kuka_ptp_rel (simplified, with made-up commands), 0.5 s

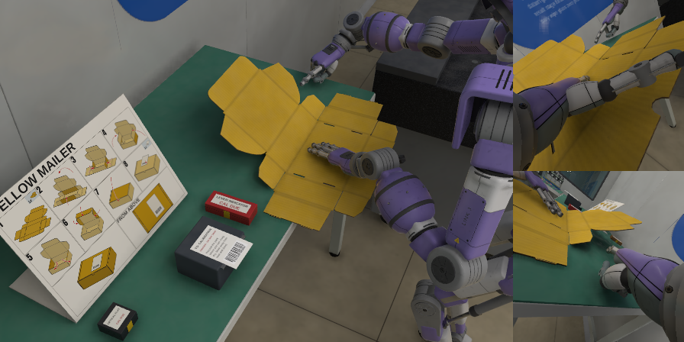R joints 80 29 -25 30 94 -76 -92, 624 -264 792, 12 28 -95, 39 87 31, 0, tips 26 84 87, 27 143 97, 5 40 64, -10 38 58. L joints 22 24 -27 124 12 -58 9, 416 63 763, 18 -10 -98, -86 47 -21, 96, tips 122 -1 31, 28 -146 93, 4 -158 97, -18 -148 94. Torso joints 406. Base. Camera 89 1122 1821, 35 -63 -69, -88 -48 -1

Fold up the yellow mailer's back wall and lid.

R: PTP_REL {A1 -6.54, A2 -4.49, A3 1.35, A4 12.30, A5 0.06, A6 3.93, A7 4.90}
L: PTP_REL {A1 -0.02, A2 -0.01, A3 -0.02, A4 0.03, A5 -0.05, A6 -0.02, A7 0.01}
L: SET_index({index_x -1.6, index_y -5.2, index_z -7.7})
L: SET_middle({middle_x -0.5, middle_y -1.2, middle_z -1.1})
L: SET_ring({ring_x -0.2, ring_y 4.6, ring_z 4.3})
